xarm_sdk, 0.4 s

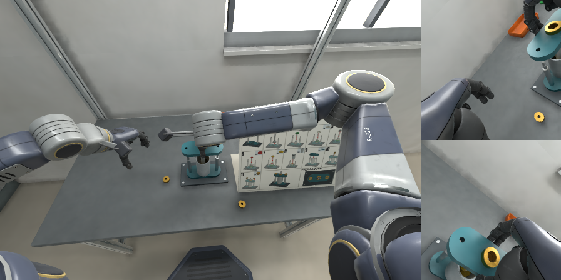R 457 -8 193, 0 0 -100, 100 1 0, 53, tips 15 13 124, 23 81 125, 6 81 125, -9 41 58, -21 41 52. L 436 208 205, 0 0 -100, -94 34 0, 76, tips 15 -1 124, 24 -92 125, 6 -92 126, -10 -41 66, -21 -39 60. Base. Head -5 50. Camera 110 -6 644, 64 -6 -77, -9 -100 0
right.set_servo_cartesian([457.3, -7.6, 193.0, 179.9, 0.2, 90.4])
right.set_gripper_position(466)
right.move_thumb(15.2, 13.3, 124.3)
right.move_index(23.2, 81.0, 125.2)
right.move_middle(6.4, 80.8, 125.2)
right.move_ring(-9.5, 40.6, 57.7)
right.move_little(-21.5, 40.8, 52.2)
left.set_servo_cartesian([436.0, 208.5, 205.5, -180.0, 0.0, -110.1])
left.set_gripper_position(676)
left.move_thumb(15.0, -0.7, 124.2)
left.move_index(23.8, -91.9, 125.4)
left.move_middle(6.4, -92.1, 125.5)
left.move_ring(-10.2, -40.6, 65.5)
left.move_little(-21.0, -38.7, 59.6)
base.move(0.0, 0.0, 0.0)
head.move(-4.9, 49.9)

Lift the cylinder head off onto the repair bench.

right.set_servo_cartesian([457.1, -7.6, 200.6, 179.9, 0.1, 90.5])
right.set_gripper_position(335)
right.move_thumb(16.6, 43.5, 118.1)
right.move_index(22.3, 67.2, 123.2)
right.move_middle(5.7, 64.0, 121.1)
right.move_ring(-10.5, 41.6, 56.8)
right.move_little(-21.5, 41.8, 51.3)
left.set_servo_cartesian([435.9, 208.5, 206.5, -180.0, 0.1, -110.1])
left.move_thumb(15.1, -0.8, 124.3)
left.move_index(23.8, -92.1, 125.3)
left.move_middle(6.4, -92.3, 125.5)
left.move_ring(-10.3, -40.6, 65.2)
left.move_little(-21.0, -38.9, 59.0)
base.move(-0.1, 0.1, 0.0)
